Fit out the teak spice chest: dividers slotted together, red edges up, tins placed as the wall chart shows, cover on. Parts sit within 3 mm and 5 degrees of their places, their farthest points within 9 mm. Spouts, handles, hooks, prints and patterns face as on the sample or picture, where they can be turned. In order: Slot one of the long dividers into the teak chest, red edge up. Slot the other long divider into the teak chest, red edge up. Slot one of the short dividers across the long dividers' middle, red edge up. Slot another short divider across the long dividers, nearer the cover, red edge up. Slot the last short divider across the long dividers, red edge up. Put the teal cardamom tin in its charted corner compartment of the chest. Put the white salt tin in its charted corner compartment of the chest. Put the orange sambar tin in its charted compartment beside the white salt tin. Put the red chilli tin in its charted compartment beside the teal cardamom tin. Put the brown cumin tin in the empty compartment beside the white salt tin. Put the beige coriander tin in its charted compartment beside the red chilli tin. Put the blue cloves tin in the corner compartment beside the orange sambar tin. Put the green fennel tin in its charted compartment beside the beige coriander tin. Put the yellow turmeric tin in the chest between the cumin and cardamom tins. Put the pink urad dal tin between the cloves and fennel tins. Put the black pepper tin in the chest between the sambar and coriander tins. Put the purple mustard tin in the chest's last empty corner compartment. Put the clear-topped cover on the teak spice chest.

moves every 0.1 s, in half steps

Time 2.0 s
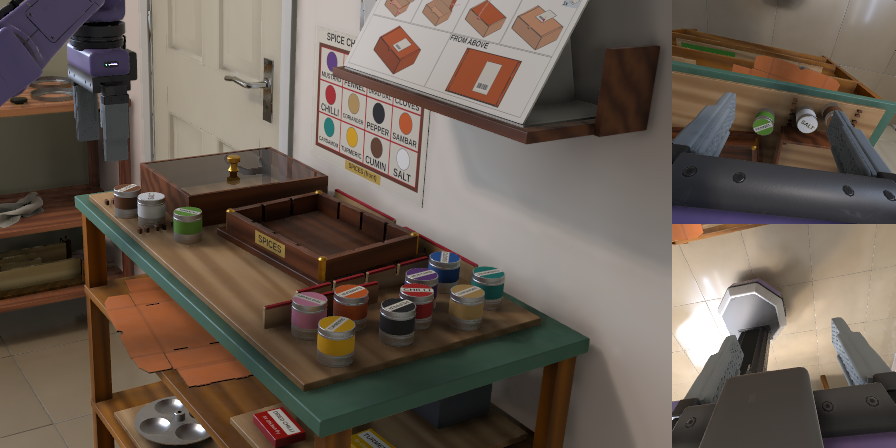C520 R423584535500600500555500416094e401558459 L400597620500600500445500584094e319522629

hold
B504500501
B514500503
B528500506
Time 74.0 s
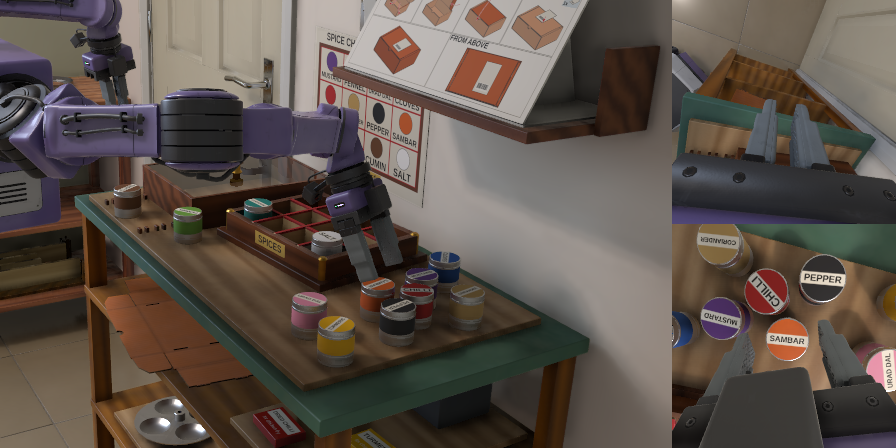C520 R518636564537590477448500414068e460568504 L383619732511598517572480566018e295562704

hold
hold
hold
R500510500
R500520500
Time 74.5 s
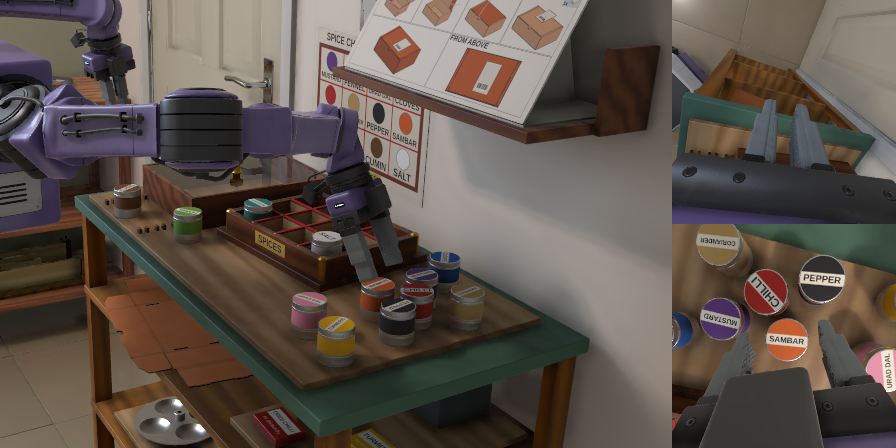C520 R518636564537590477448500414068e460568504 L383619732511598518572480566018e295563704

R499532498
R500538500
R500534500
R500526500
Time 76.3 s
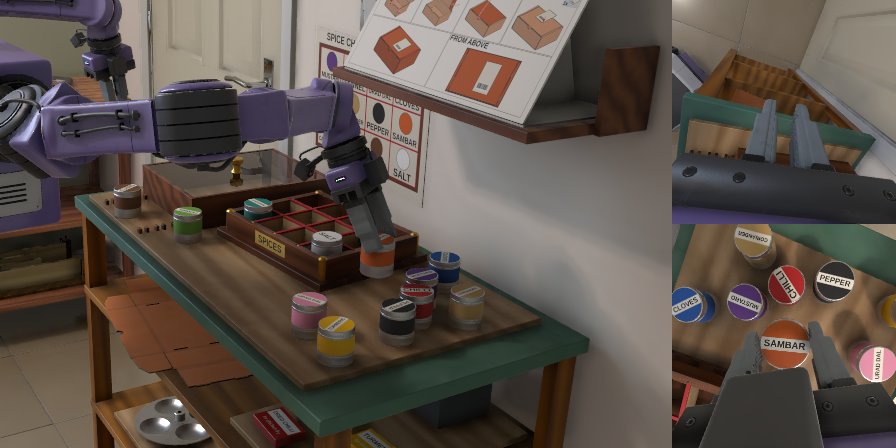C520 R518625570541590485466500406049e459565503 L383619732511598518572480566018e295563704

R480472639500384500500e512494521
R479488652500372500500e518498529
R477496658502366499500e521498537
R476502654502368499500
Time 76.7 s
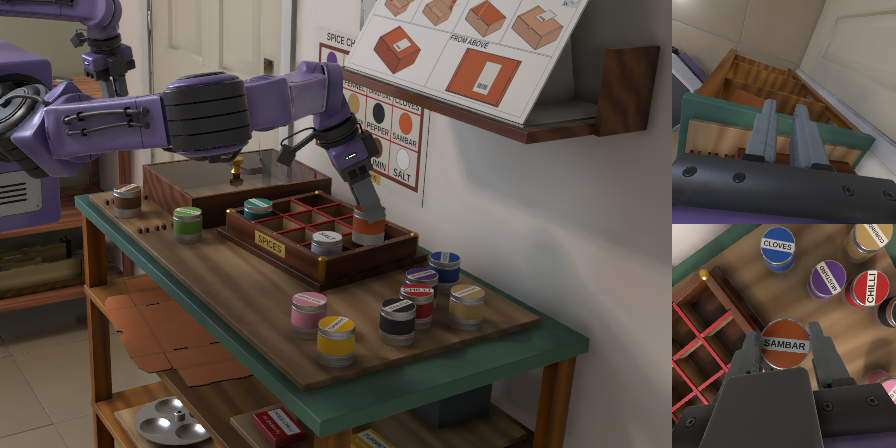C520 R515621592542590512529499404049e461564508 L383619732511598518572480566018e295562704

R476512636502384499500
R481524612502406499500
R487532578503434501500
R491532548503458501500
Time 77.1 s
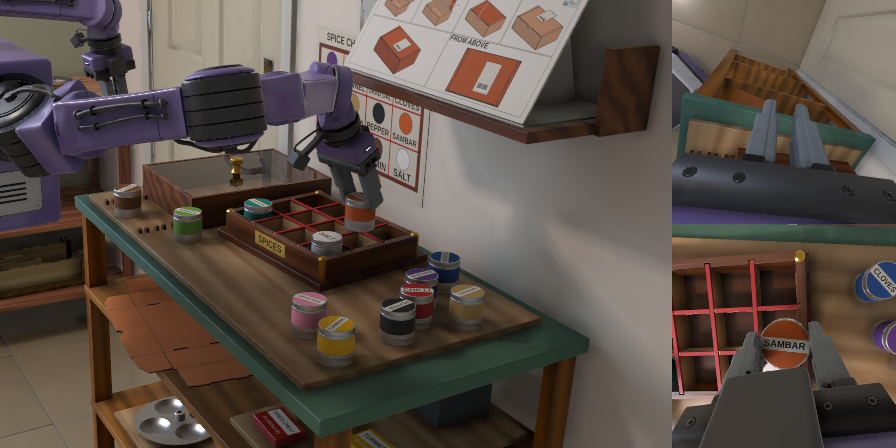C520 R511624611529590532575499434049e465564516 L383619732511598517572480566018e295562704

R497524523
hold
R499504503
hold
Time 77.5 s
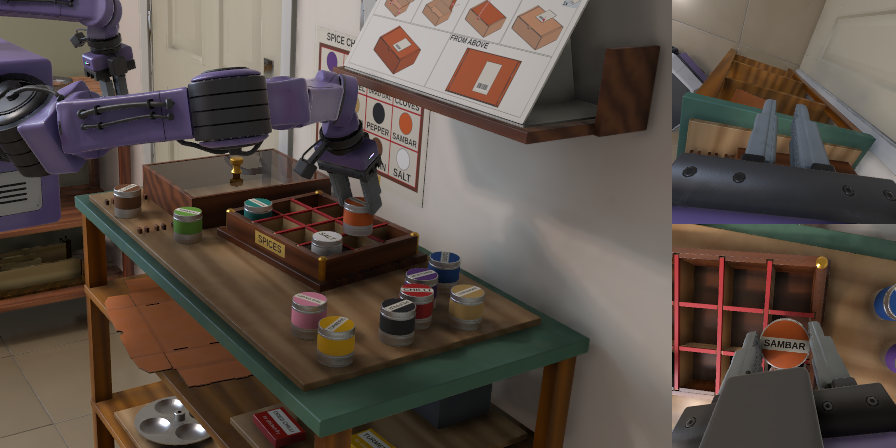C520 R511627614525590535581500441049e466565518 L383619732511598518572480566018e295562704

hold
hold
R500510500
R500522500500498500500
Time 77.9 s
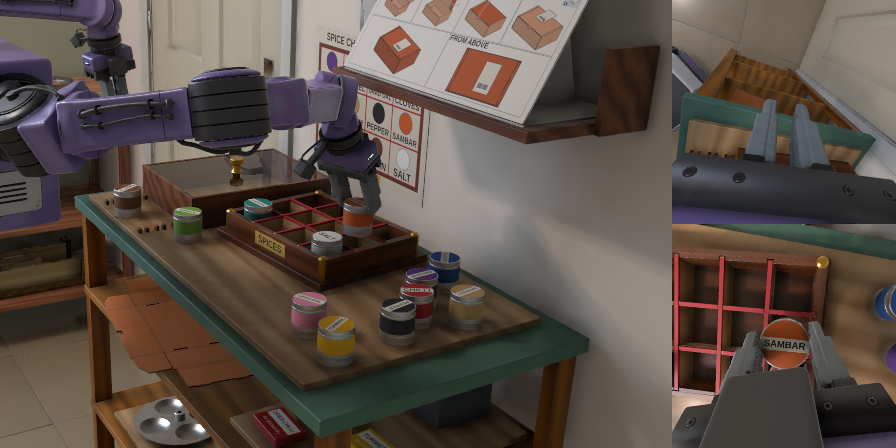C520 R511628614526590535581500441049e466565518 L383619732511598517572480566018e295562704

R500538500
R500548500
R499552498e505522502
R499548498
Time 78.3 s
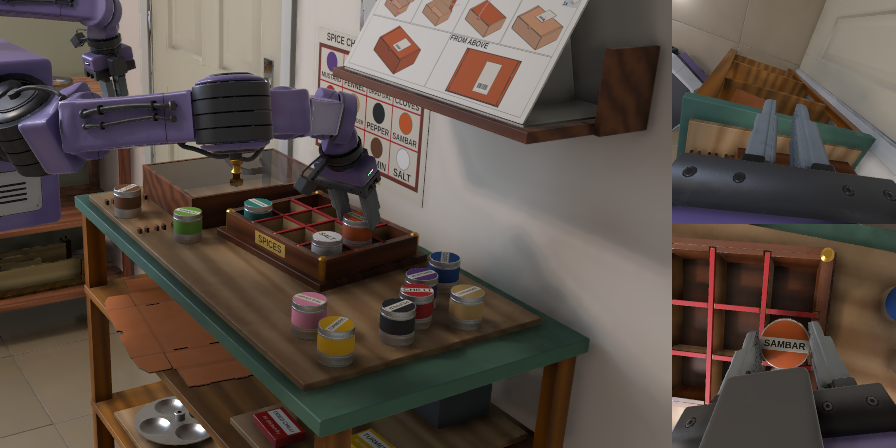C520 R511635614525590535582500442049e467567519 L383619732511598517572480566018e295562704

R499538498
R500526500
R500514500
hold
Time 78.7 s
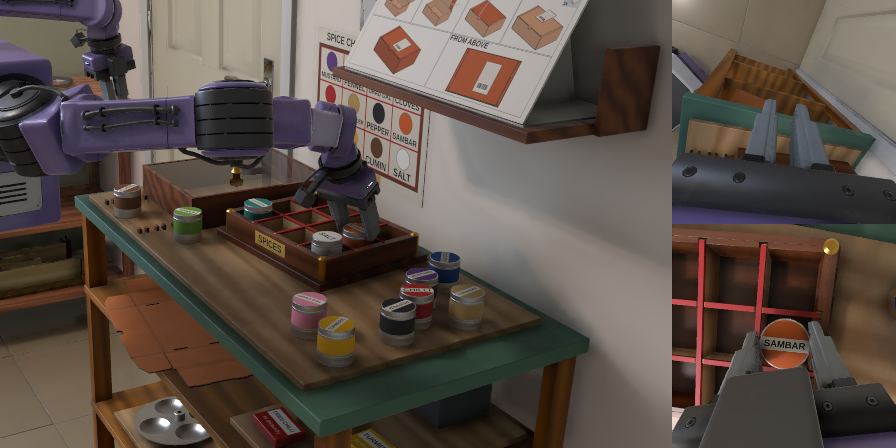C520 R511639614525590535582500442049e467569519 L383619732511598517572480566018e295562704

hold
hold
hold
R499500498500500500513
hold
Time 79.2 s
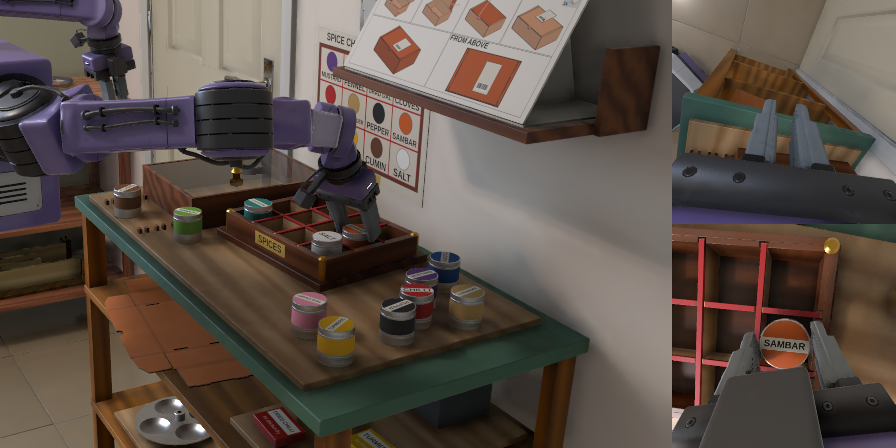C520 R511639614525590536582500442062e467569519 L383619732511598517572480566018e295562704

hold
R500500500
R500494500
R500484500
R503472497
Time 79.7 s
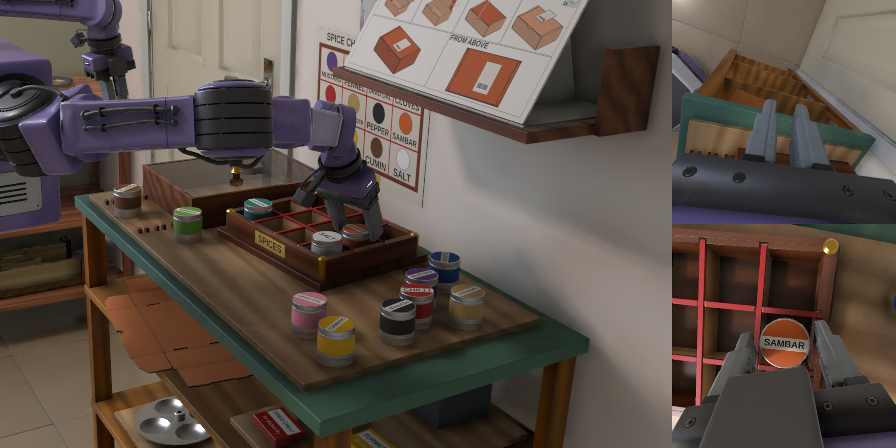C520 R511638614525590535582500442062e467569519 L383619732511598517572480566018e295562704

R504462489
R513464470498498501500
R521476444496496502500
R534488414495494502500
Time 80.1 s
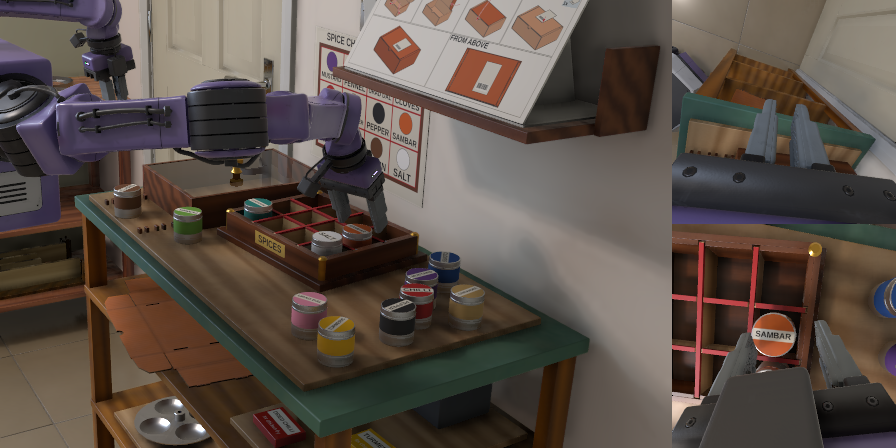C520 R513633609525590535582500443062e466568516 L382619732511598517572480566018e295562704

R546496384494494505500
R554500363492492506500
R560500352490490507500
R560502347490490507500
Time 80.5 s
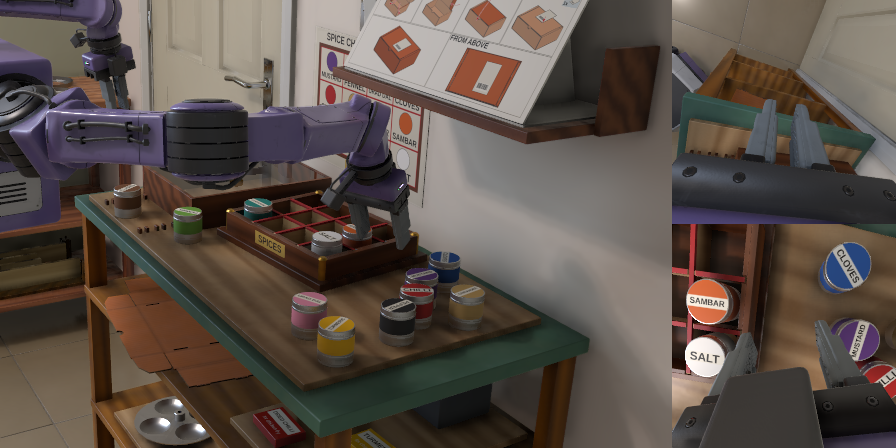C520 R521633588520593532585500447062e461571505 L383619732511598517572480566018e295562704

R560500347490490507500
R554504359490492507500
R547506377491492504500
R537512406493494503500
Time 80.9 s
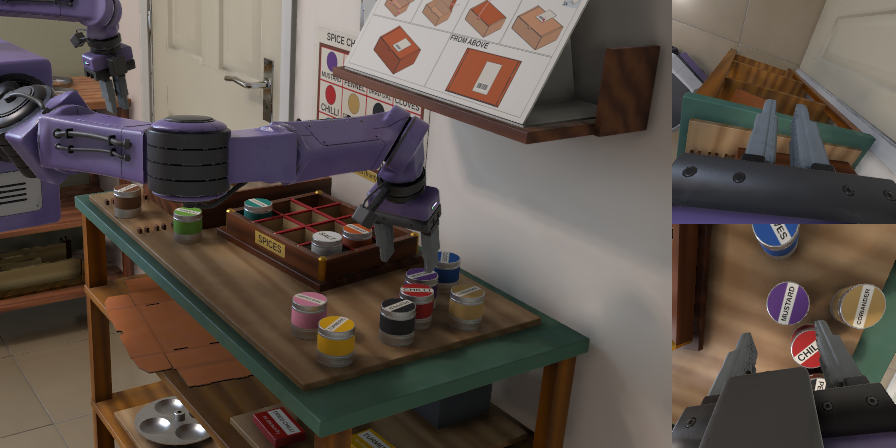C520 R530633567516594529587500451062e457575498 L383619732511598517572480566018e295562704

R524518436
R514518463496498502500
hold
hold
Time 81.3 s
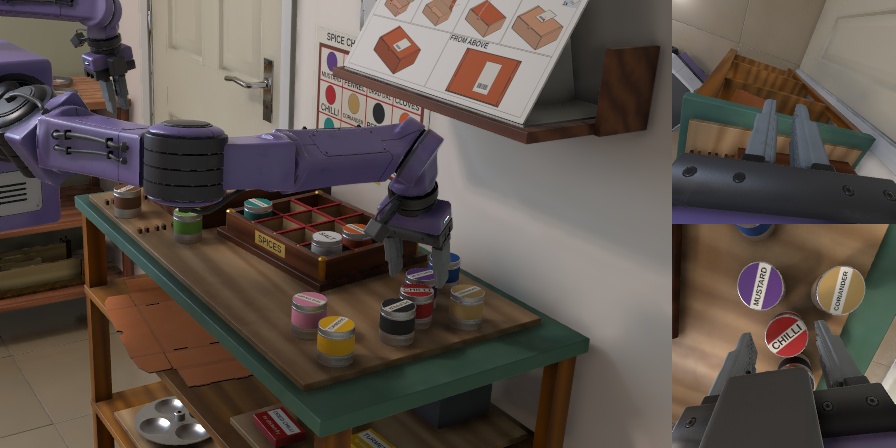C520 R532636561515595527588500452062e456576497 L383619732511598517572480566018e295562704

hold
hold
R500510500
R500520500
R500532500
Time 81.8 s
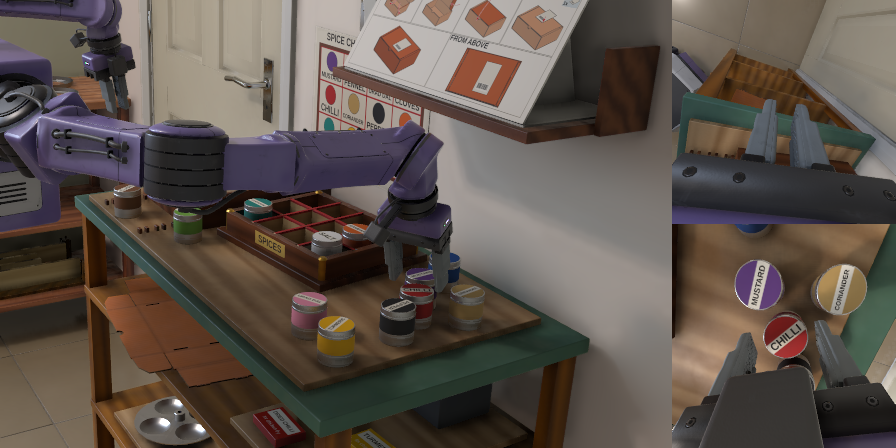C520 R532638561515595527588500452062e456576497 L383619732511598517572480566018e295562704

R500536500
R500534500
R500526500
hold
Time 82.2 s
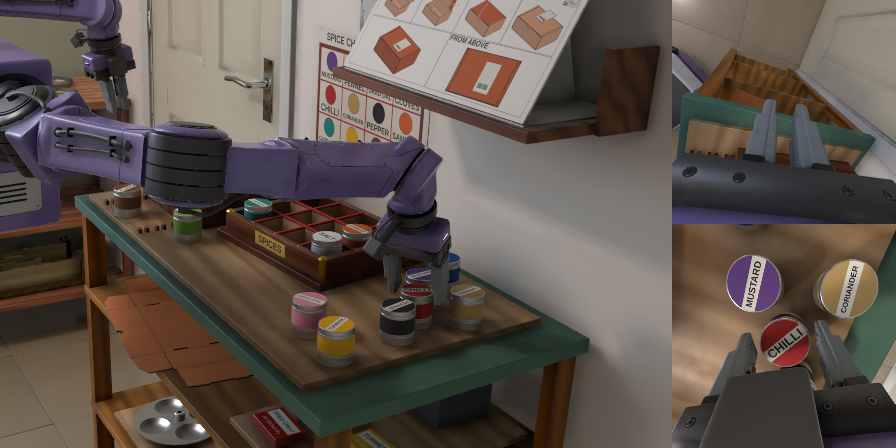C520 R532643561515595527588500452062e457577498 L383619732511598517572480566018e295562704

R500506500500500500477
hold
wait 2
R499498498
R499488498
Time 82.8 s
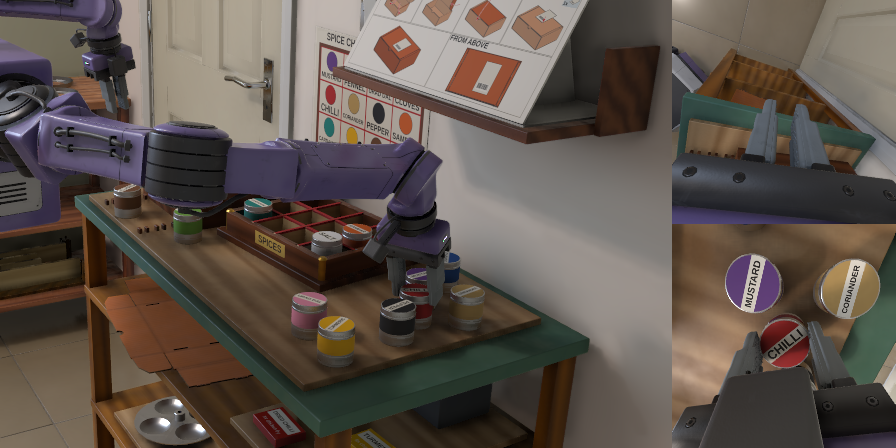C520 R532643561515595527588500452049e457577498 L383619732511598517572480566018e295562704

R499470498
R500438500
R499410503
R493396514500504500500e498496496
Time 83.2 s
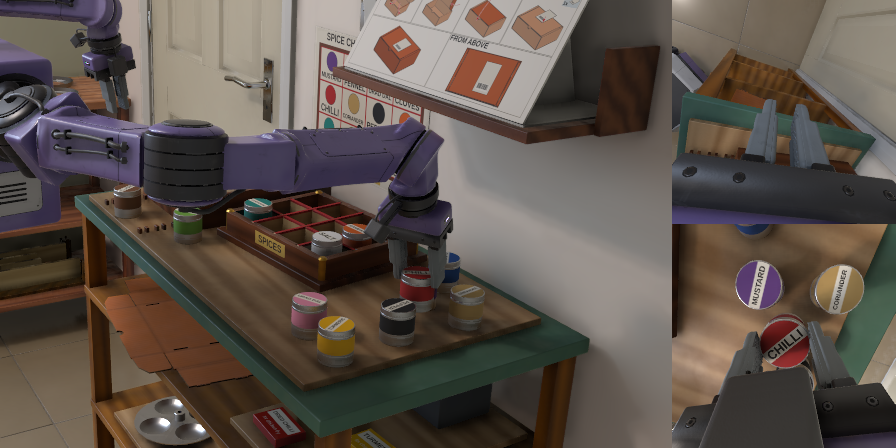C520 R532634561515595527588500452049e456576497 L383619732511598517572480566018e295562704

R484400527500508500500e501494502
R468426554500516500500e502488505
R452452583500524500500e508482514
R435476613500532500500
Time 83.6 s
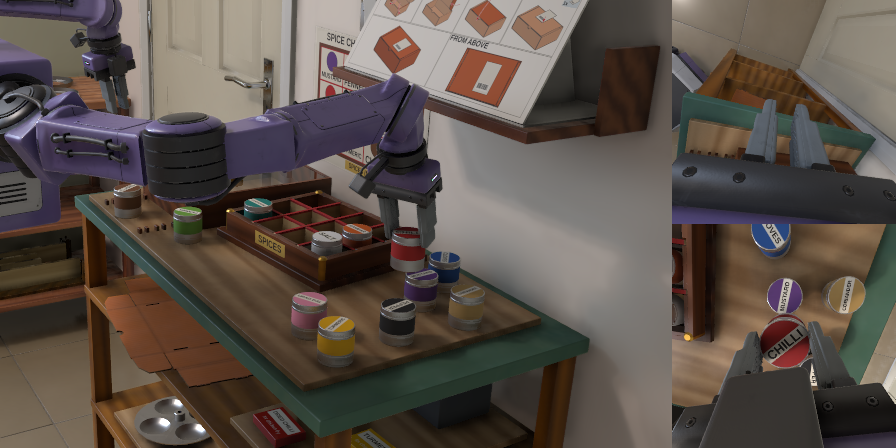C520 R527622569517595525583500444049e456575497 L383619732511598518572480566018e295562704

R423490634500538500500
R415496646500542500500
R411498652500542500500
R409500653502544499500
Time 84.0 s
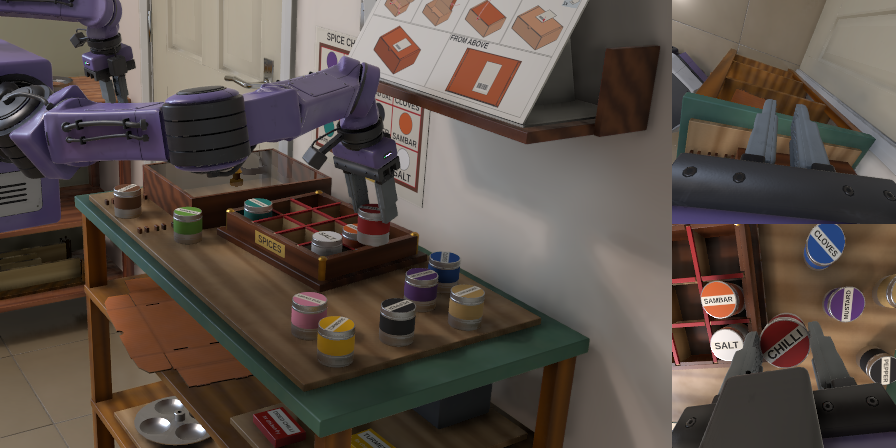C520 R514622592523595520569499428049e461568505 L383619732511598518572480566018e295563704

R409500653502544499500e535440607
R409500651502544499500e531438626
R409500653503544501500e523438641
R409500653503544501500e511440655
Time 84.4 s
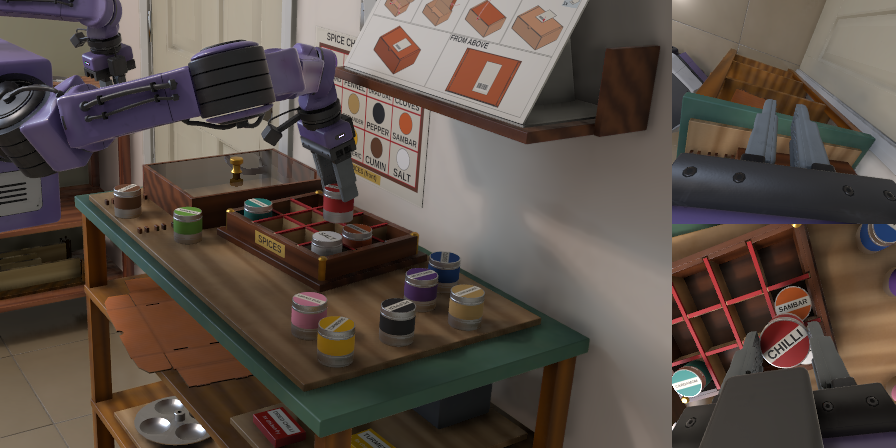C520 R501622616527595515550499413049e466558524 L383619732511598518572480566018e295562704

R409502653503544501500e498446666
R410502651500544500500e484454672
R413502647502542499500e471464669
R423512630502538499500e467480654
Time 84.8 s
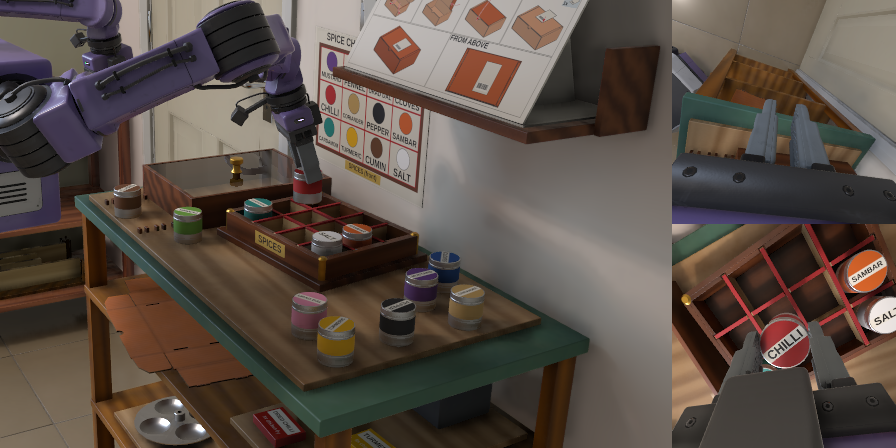C520 R487622639530595508528499404049e465550550 L383619732511598518572480566018e295562704

R433522609503530501500e466496628
R453530576503522501500e474508593
R473530547503514501500
R488522523
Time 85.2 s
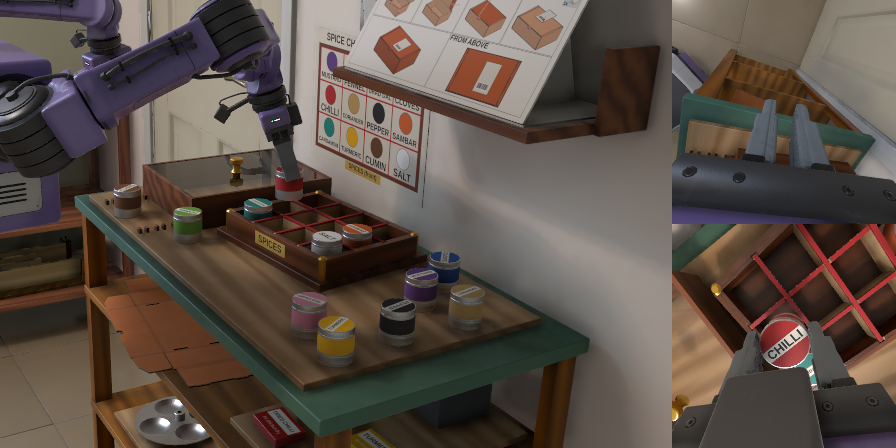C520 R480627651530595505517500401049e460550567 L382619732511598517572480566018e295563704

hold
hold
hold
hold
R500510500
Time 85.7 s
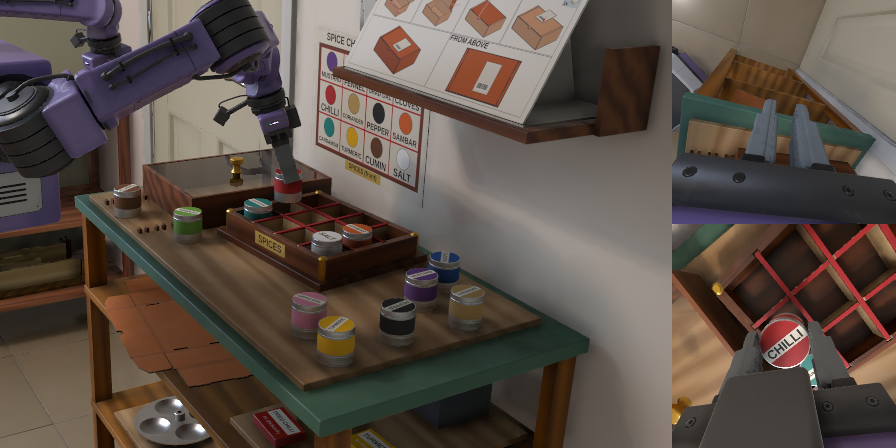C520 R480627652530595505516500401049e460551569 L383619732511598517572480566018e295563704

R500522500
R500538500500498500500
R500550500
R499554498e509524509
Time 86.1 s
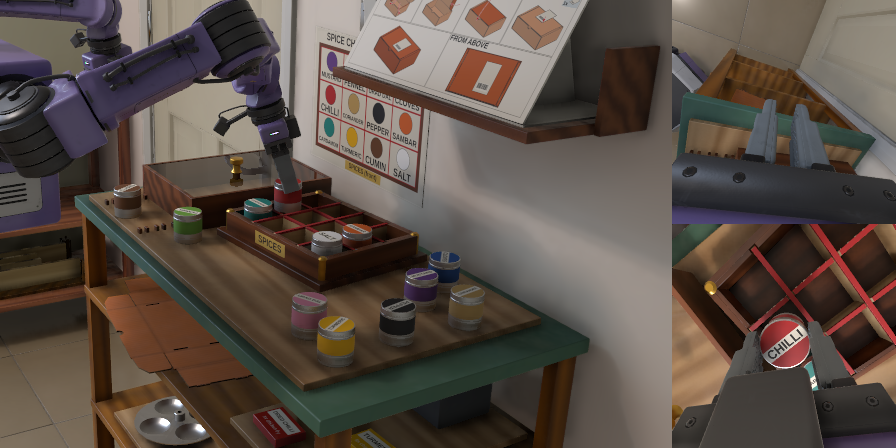C520 R480633652530595505517500401049e460552570 L383619732511598517572480566018e295563704

R499550498e509524509
R499538498e507520506
R500526500
hold
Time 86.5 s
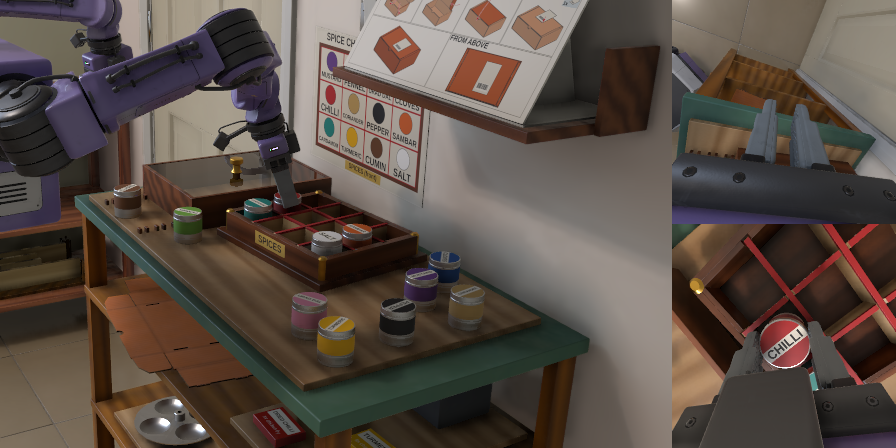C520 R479639652530595505517500401049e461556571 L383619732511598517572480566018e295562704

R500506500
hold
hold
hold
R500502500500500500515
